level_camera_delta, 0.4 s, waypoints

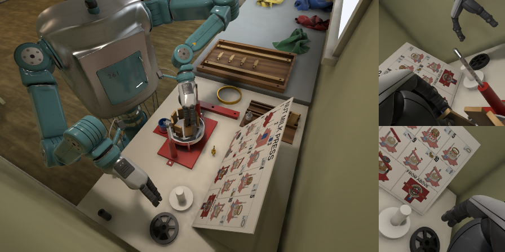R -168 548 220, 0 100 0, 79 0 -61, 96, tips 15 -12 123, 21 105 125, 4 106 125. L -40 550 469, -2 97 -23, -26 21 94, 3, tips 15 -38 124, 21 -56 125, 4 -55 126. Base. Camera 1482, -5 78 63, 100 6 0

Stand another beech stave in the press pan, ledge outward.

R500500500500500500499t500500500i500501499m500500500 L502505501500503499497t501487496i499508497m500505498 B500500500
